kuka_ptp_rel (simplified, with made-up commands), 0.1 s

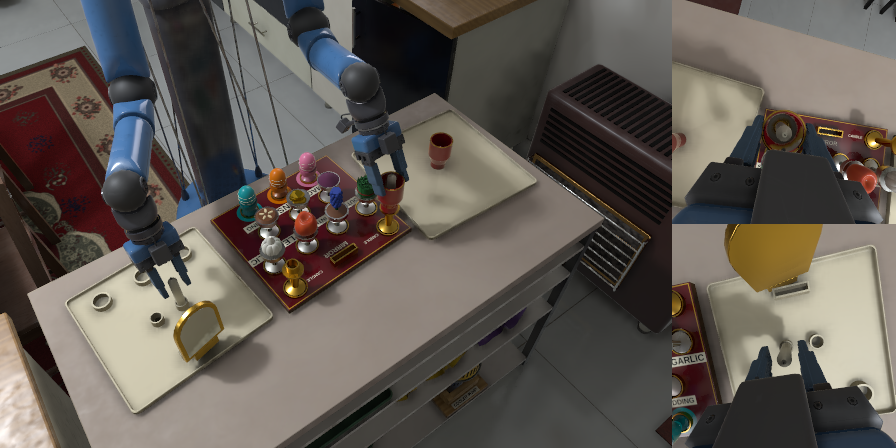R joints 27 7 93 9 -82 -27, 516 -397 87, 35 0 -94, 0 -100 0, 39. L joints -17 20 87 -8 -81 17, 635 75 163, 47 0 -88, 0 -100 0, 56. Torso joints 716. Base. Camera 1229 -520 1029, -51 38 -77, 62 78 -2

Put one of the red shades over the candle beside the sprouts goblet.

R: PTP_REL {A1 0.01, A2 -0.03, A3 0.05, A4 0.01, A5 -0.02, A6 -0.01}
R: GRIP(9.8)
L: PTP_REL {A1 -0.01, A2 -0.03, A3 0.07, A4 -0.01, A5 -0.03, A6 0.00}
L: GRIP(69.5)
